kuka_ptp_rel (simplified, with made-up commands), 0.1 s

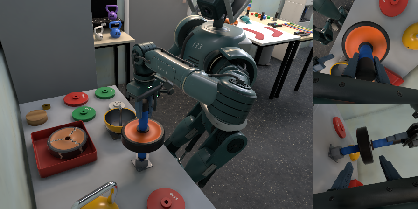R joints 21 37 -68 126 -140 7 -96, 297 85 930, 26 97 0, 0 0 100, 62. L joints 122 63 -108 127 109 -91 12, 342 240 1029, -1 1 -100, 77 64 -1, 32. Torso joints 372. Base. Camera 441 909 1507, -17 -82 -55, -98 17 6

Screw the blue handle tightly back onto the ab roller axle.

L: PTP_REL {A1 -1.24, A2 0.14, A3 1.38, A4 -0.06, A5 -0.28, A6 -0.62, A7 -11.33}
L: GRIP(0.0)
